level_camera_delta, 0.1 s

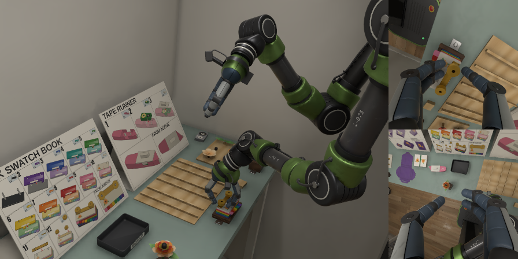R 79 405 900, -42 90 -13, 16 22 96, 31, tips 0 -24 145, 12 24 147, -12 23 147. L 166 795 1036, 1 100 0, -100 1 9, 31, tips 0 24 145, 12 -23 146, -12 -24 147. Base. Camera 1675, 4 46 89, 100 -9 0

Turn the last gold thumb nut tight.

R500500500500500500501t500500500i500500500m500499500 L498499501499425501500t500500500i500500500m500500500 B500500500
